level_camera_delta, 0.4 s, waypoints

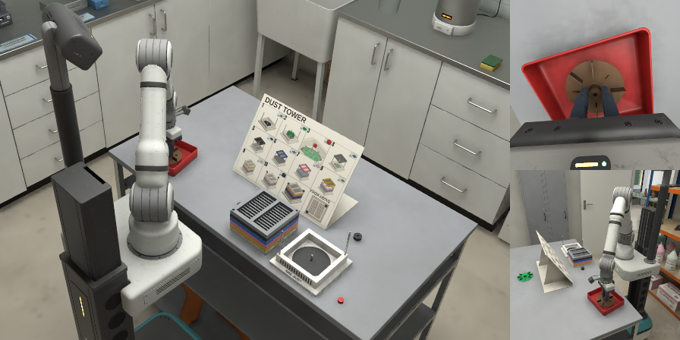R -240 1400 1726, -1 100 0, 73 1 -68, 21. Base. Camera 2283, 4 65 76, 100 -6 0

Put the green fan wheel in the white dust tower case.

R500506499500500500515 B500500500
